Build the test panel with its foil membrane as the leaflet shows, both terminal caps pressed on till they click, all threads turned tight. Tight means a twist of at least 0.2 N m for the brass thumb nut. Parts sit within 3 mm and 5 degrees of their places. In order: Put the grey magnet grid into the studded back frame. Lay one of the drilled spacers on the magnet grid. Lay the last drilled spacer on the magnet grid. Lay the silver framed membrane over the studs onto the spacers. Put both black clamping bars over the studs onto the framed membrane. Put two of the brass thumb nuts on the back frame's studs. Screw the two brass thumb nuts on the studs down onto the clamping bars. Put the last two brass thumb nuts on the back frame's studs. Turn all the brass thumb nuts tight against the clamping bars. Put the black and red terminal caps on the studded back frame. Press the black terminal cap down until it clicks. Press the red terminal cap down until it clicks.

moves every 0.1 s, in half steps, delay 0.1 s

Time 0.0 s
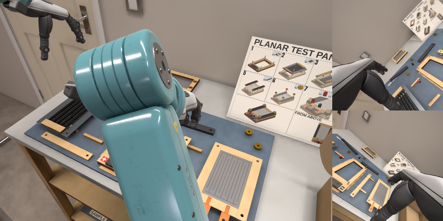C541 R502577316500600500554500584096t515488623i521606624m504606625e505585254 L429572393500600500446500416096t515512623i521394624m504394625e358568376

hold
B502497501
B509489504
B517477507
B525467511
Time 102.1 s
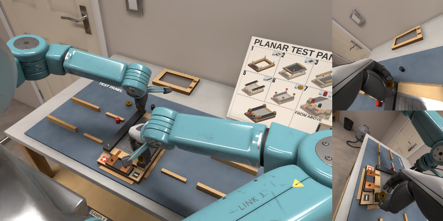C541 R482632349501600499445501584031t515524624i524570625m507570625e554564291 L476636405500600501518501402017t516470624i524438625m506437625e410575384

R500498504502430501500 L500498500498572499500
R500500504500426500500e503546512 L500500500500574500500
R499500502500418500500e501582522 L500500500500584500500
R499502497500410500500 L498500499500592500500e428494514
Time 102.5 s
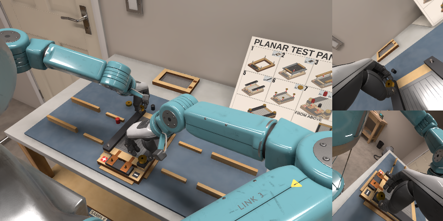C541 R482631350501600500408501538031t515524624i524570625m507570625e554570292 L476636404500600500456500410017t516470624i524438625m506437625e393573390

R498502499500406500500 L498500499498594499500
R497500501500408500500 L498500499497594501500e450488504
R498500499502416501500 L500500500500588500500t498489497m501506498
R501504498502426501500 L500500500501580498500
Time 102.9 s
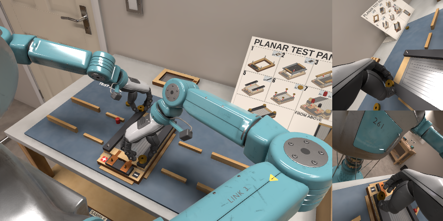C541 R482631350500600500403500475031t515524624i524570625m507570625e548577304 L476636404499600500410499456017t516469624i524438625m506437625e383571391

R500508500500432500500 L499500502500576500500
R499512502498444499500e466504542 L501500503500576500500
R500518500501458498500 L502498501500580500500e521562498
R500520500501470498500 L500498500500580500500e534574493
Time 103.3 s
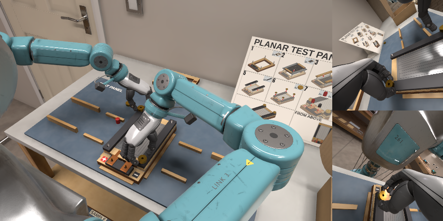C541 R482633350499600500419499441031t515524624i524570625m507570625e542579311 L476636404500600500400500502017t515470624i525438625m507437625e382576391

R500514500500482500500 L500500500501554498500
R500506500 L501500498500524500500
hold
hold
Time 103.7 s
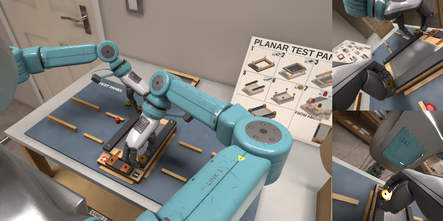C541 R482636350499600500427499432031t515524624i524570625m507570625e539580314 L475636404500600500406500533017t515470624i524438625m507437625e387586390

R500500500501502498500t501501500i500497500m500498500 L500498500500498500500t500490498i499504499m500504499
R502500501501504498500t501507500i500495500m500493500 L500496500500490500500t500496499i499502499m500502499
R502500501500508500500t500509500i500495500 L500486500500468500500t500501500i500499500m500499500
R500500500500512500500t500503500i500495500 L500478500500446500500i500499500
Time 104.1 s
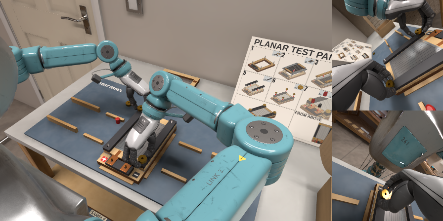C541 R482636350500600500425500434021t515529624i524566626m507565625e540580313 L476635404500600500403500524020t514471625i524437625m507436625e385585391

R499500497500520500500i500497500m500496500 L500478500500430500500t500501500i500498500m500498500
R500500500500526500500t501502499i500498499m500498499 L501486498500420500500t500502500i500498500m500498500
R502500501500544500500t501509498i499497499m500497499 L501494498500416500500t501505500i500494500m500494500e491478500
R502500501500572500500t502513497i499495499m499496498 L501498498500412500500
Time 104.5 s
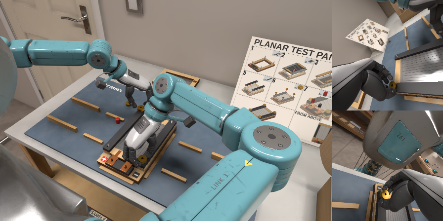C541 R482636350500600500413500451020t515529624i524564625m507564625e543580309 L475632404499600500404500470025t514474624i524434625m507433625e381578391

R503500499500594500500t501509498i499496499m499496498e550486432 L502500501500408500500i499496500
R503500499502606501500t501507499m500497499 L502500501501402498500
R500500500501606503500t501507498m500497499 L501498503501400498500
R500500500501594503500t502509497i499495498m500496498e525456450 L502498501501412498500
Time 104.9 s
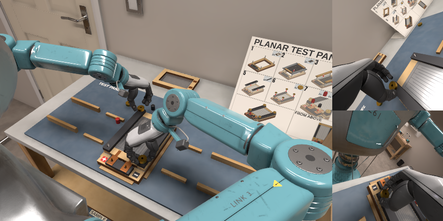C541 R483636350501600500401501511018t515530624i524564625m506563625e551578299 L475632404500600500437500422031t515476624i524430625m507430625e385577391

R500500500499580502500t502510497m500495498 L502500501500424500500
R500500500500574500500 L500502500500432500500e561498486
R498500499499572502500e503470488 L500500500500434500500
R498500499499572502500 L502500501500434500500
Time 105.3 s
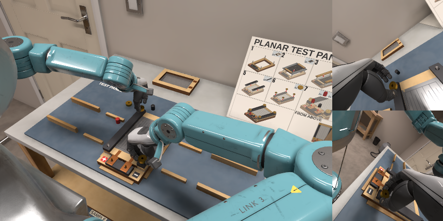C541 R483636349501600500427500569018t515530624i524564625m506563625e554568290 L476631404500600500493500400031t515476624i524430625m507430625e401578388

R498500499499574502500i499495499 L502500501500434500500
R500500500500584500500 L499500502500424500500e568506471
R500500500500596500500 L500502500499414502500e576488462
R499500502500606500500 L500504500500408500500e584480454
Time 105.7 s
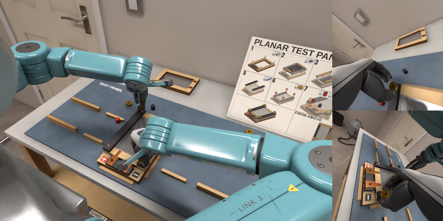C541 R483636349500600499469501595018t514531623i524564625m506563625e554570292 L476632405500600500539500408032t515476624i524430625m507430625e410579384

R499500502500614500500 L501506503500406500500
R499498502501616498500e428520603 L499514502500420500500
R499500502501614498500e414508600 L498526499500442500500
R499498502501584498500e434492569 L499520502502468501500
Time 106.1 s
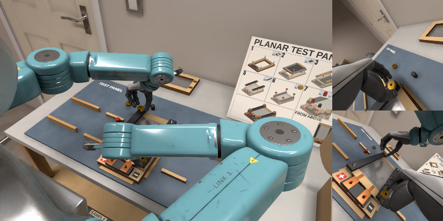C541 R482636349499600500555500584018t514530624i524563625m506563625e540575314 L476635404500600499586500450032t515476624i524430625m507430625e429580372

R500498500499540497500 L499510502
R500498500t504511497
Rt504510498
Rt503507498i499498499m500498499
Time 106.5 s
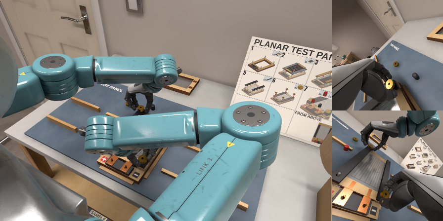C541 R482636349500600500568500573018t515530624i524563625m506563625e535574318 L476636405500600500589500454032t515476624i524430625m507430625e430581370

Rt502504499 Lt500495500i500503500m500504500
R499498502500498500500t500501500i500499500m500499500e500488500 L500500500500502500500t500494500i500509500m500505500
R499494502500488500500t499500500i501500500m500501500e502470495 L500500500500504500500t500494500i500504500m500505500
R500484500500466500500t500499500i500501500e521456477 L499500502500508500500t500495500i500505500m500505500
